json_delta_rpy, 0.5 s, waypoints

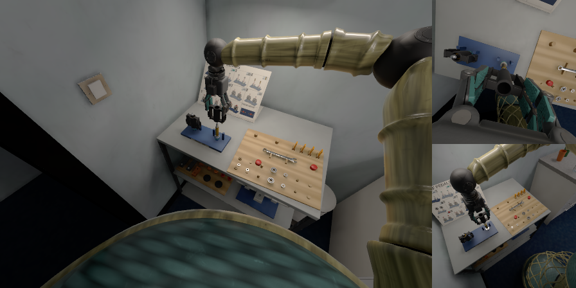R 700 162 234, -1 -1 -100, -27 -96 1, 71. Camera 126 20 684, 62 16 -76, 25 -97 0

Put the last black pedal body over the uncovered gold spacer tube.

{"arm": {"position": {"x": -1.1, "y": -0.8, "z": -56.6}, "rotation": {"roll": 0.2, "pitch": 0.0, "yaw": 0.4}, "grip": 0.54}}
